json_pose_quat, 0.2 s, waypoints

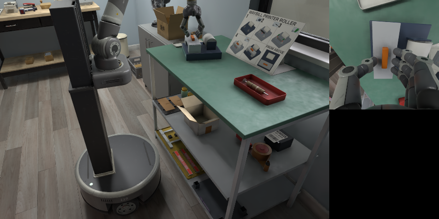R 616 208 1031, 5 -1 -100, 98 -20 5, 37, tips 0 -29 175, 30 32 178, 0 32 178, -30 32 178. Base. Camera 49 -1201 1478, 21 80 -57, 96 -27 -3
{"arm": {"position": [0.616, 0.208, 1.031], "rotation": [0.019, 0.776, 0.630, 0.019], "gripper": 0.037, "thumb": [0.000, -0.029, 0.175], "index": [0.030, 0.032, 0.178], "middle": [0.000, 0.032, 0.178], "ring": [-0.030, 0.032, 0.178]}, "base": [0.000, 0.000, 0.000]}

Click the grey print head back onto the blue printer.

{"arm": {"position": [0.603, 0.211, 1.068], "rotation": [0.017, 0.776, 0.631, 0.018], "gripper": 0.078, "thumb": [0.000, -0.052, 0.176], "index": [0.030, 0.051, 0.178], "middle": [0.000, 0.050, 0.178], "ring": [-0.030, 0.051, 0.178]}}
